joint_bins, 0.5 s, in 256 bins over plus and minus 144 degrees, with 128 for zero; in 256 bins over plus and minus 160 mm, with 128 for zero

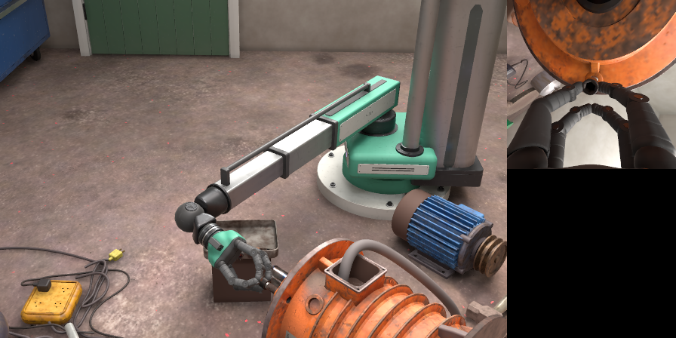R joints -54 212 212 79 -83 -136, 404 897 298, -72 67 -19, -59 -45 66, 16, tips 19 -17 146, 18 15 145, -18 5 143, -18 -5 143. Torso joints 13. Camera 349 1907 1184, 6 -86 -51, -100 -6 -1

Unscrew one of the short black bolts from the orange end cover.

128 125 125 129 128 107 37 128 107 137 128 155 142 128 150 141 128 106 141 128
